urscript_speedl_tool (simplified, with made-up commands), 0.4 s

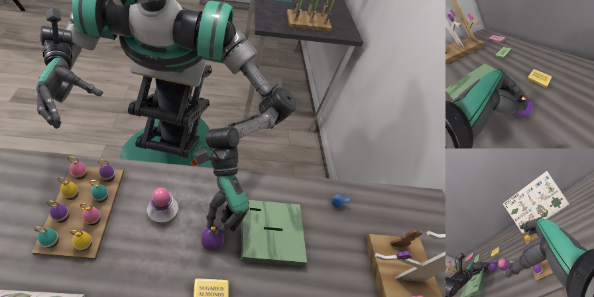R -297 500 516, 78 33 -53, -56 -2 -83, 96, tips 15 -12 123, 21 106 124, 4 106 125, -13 107 122, -28 104 102. L 46 683 304, -37 82 -43, -76 0 65, 5, tips 15 -29 125, 16 -55 126, 7 -43 74, -10 -40 66, -22 -40 60. Camera 750, 7 77 63, 100 -9 0

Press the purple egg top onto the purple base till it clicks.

right: speedl(in_tool([0.000, 0.000, 0.000, 0.00, 0.00, 0.00]), a=5)
right: rq_move(0)
right: set_thumb([0.000, 0.000, 0.000])
right: set_index([0.000, 0.000, 0.000])
right: set_middle([0.000, 0.000, 0.000])
right: set_ring([0.000, 0.000, 0.000])
right: set_little([0.000, 0.000, 0.000])
left: speedl(in_tool([0.017, 0.008, -0.028, -0.02, 0.00, 0.04]), a=5)
left: rq_move(255)
left: set_thumb([0.002, -0.020, -0.009])
left: set_index([0.003, 0.018, -0.010])
left: set_middle([0.001, 0.001, -0.007])
left: set_ring([0.000, 0.000, -0.008])
left: set_little([0.002, 0.000, -0.005])
